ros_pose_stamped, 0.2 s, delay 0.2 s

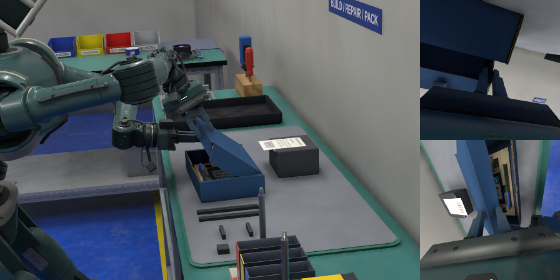R 507 -4 149, 45 0 -89, -89 -3 -45, 27. L 505 83 102, 99 4 -13, -5 100 -2, 11. Base. Camera 347 -1727 684, 10 95 -31, 99 -12 -6
right_pose: {position: {x: 0.5072, y: -0.0041, z: 0.1490}, orientation: {x: -0.699, y: 0.677, z: -0.164, w: 0.161}}
right_gripper: {position: 0.0268}
left_pose: {position: {x: 0.5046, y: 0.0830, z: 0.1017}, orientation: {x: -0.024, y: 0.753, z: 0.007, w: 0.658}}
left_gripper: {position: 0.0111}
base: {forward: 0.0000, left: 0.0000, turn_left: 0.000}

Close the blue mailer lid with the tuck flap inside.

right_pose: {position: {x: 0.5035, y: -0.0045, z: 0.1404}, orientation: {x: -0.691, y: 0.673, z: -0.186, w: 0.189}}
right_gripper: {position: 0.0249}
left_pose: {position: {x: 0.4660, y: 0.1027, z: 0.1064}, orientation: {x: 0.019, y: 0.778, z: -0.009, w: 0.627}}
left_gripper: {position: 0.0177}
